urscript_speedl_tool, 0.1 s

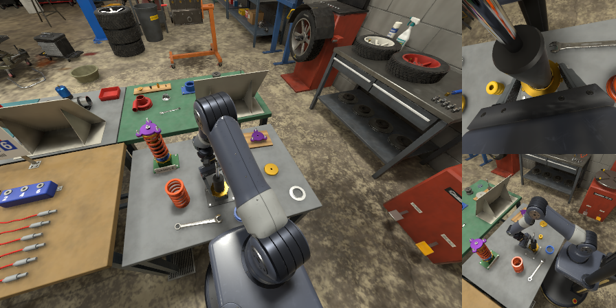R -55 720 370, 34 67 -66, -89 0 -46, 81. Base. Head -16 52. Camera 801, 0 79 62, 100 0 0

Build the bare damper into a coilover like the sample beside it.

speedl(in_tool([0.000, -0.006, 0.000, -1.08, -0.01, 0.97]), a=5)
rq_move(88)
set_base([0.000, 0.000, 0.00])
set_head([0.00, 0.00])
